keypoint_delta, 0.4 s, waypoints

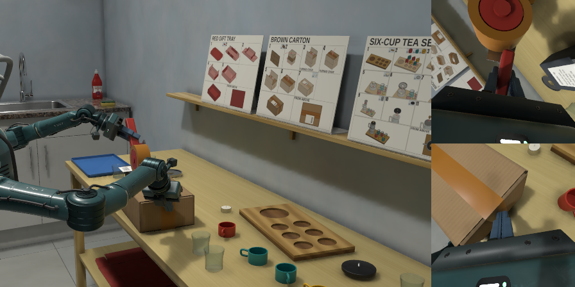R -142 534 1499, 15 77 62, 97 -1 -23, 0. L -303 390 1872, 89 46 1, -35 65 68, 22. Base. Camera 616, 0 21 98, 100 -1 0

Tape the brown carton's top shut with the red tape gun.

R499500501494500501504500499 L534450430491500521478539545 B500500500
